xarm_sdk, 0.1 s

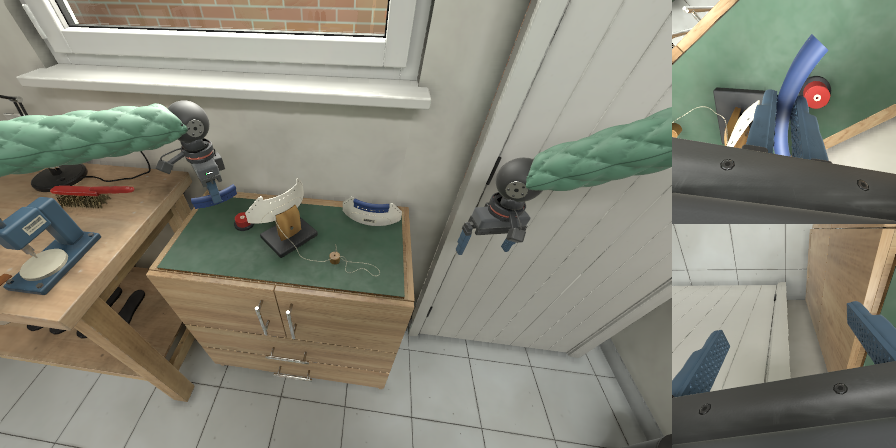R 588 -419 166, 0 0 -100, 0 100 0, 110. L 781 266 224, 0 0 -100, 88 47 0, 15. Base. Camera 144 -7 722, 71 -6 -70, -9 -100 0
right.set_servo_cartesian([588.4, -419.0, 165.8, 179.8, -0.1, 180.0])
right.set_gripper_position(850)
left.set_servo_cartesian([781.2, 265.6, 224.0, -179.9, -0.1, 118.2])
left.set_gripper_position(113)
base.move(0.0, 0.0, 0.0)

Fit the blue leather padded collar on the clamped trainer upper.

right.set_servo_cartesian([589.0, -419.5, 165.5, 179.8, -0.1, 180.0])
left.set_servo_cartesian([809.0, 225.1, 239.3, -179.9, -0.2, 121.4])
left.set_gripper_position(0)
